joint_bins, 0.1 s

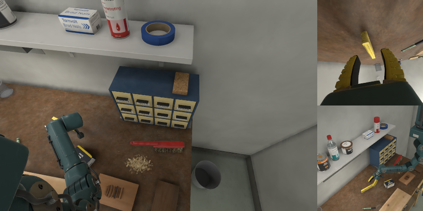R joints -137 -10 32 74 22 -58 -32, -381 329 961, -67 19 -72, -28 -96 0, 59. Torso joints 641. Base. Camera 189 70 1667, -9 55 -83, 99 16 0

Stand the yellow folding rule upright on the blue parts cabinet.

128 129 127 126 128 130 127 161 128 128 128 128
